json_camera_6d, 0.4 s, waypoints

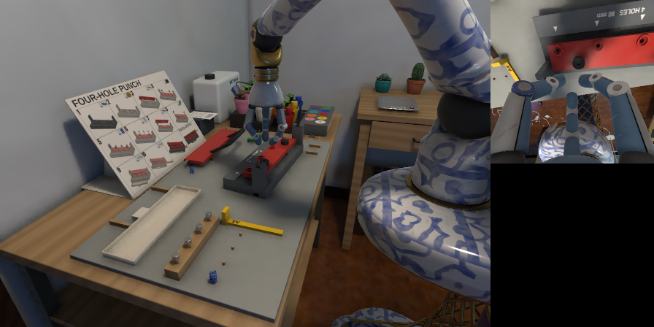R 53 -65 794, 2 91 41, 90 -19 39, 23, tips 0 -19 146, 17 9 146, -17 10 146. Base. Camera 453, -3 -89 -45
{"arm": {"position": [0.053, -0.065, 0.794], "rotation": [-0.439, -0.364, 0.821, 0.898, -0.195, 0.394], "gripper": 0.023, "thumb": [0.000, -0.019, 0.146], "index": [0.017, 0.009, 0.146], "middle": [-0.017, 0.010, 0.146]}, "base": [0.000, 0.000, 0.000]}

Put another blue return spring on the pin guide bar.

{"arm": {"position": [0.009, 0.009, 0.672], "rotation": [-0.586, -0.327, 0.741, 0.810, -0.264, 0.524], "gripper": 0.023, "thumb": [0.000, -0.019, 0.146], "index": [0.017, 0.010, 0.146], "middle": [-0.018, 0.009, 0.147]}, "base": [0.000, 0.000, 0.000]}
